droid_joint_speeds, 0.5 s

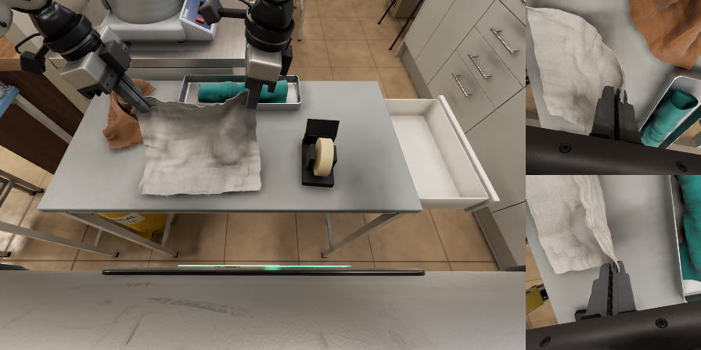R joints 101 16 -105 92 104 -66 -18, 435 22 942, 0 21 -98, 100 0 0, 2. L joints 61 58 -57 104 90 -90 131, 435 242 931, 0 -29 -96, 100 0 0, 2. Torso joints 399. Base. Head 0 62. Camera 104 0 1253, 47 0 -88, 0 -100 0

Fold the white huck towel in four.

[-0.10, -0.05, -0.01, -0.20, -0.02, 0.01, -0.15, 0.95, -0.01, -0.12, -0.04, -0.21, -0.08, 0.04, -0.11, 1.00, 0.000, 0.000, 0.000, 0.000, 0.00, 0.00]
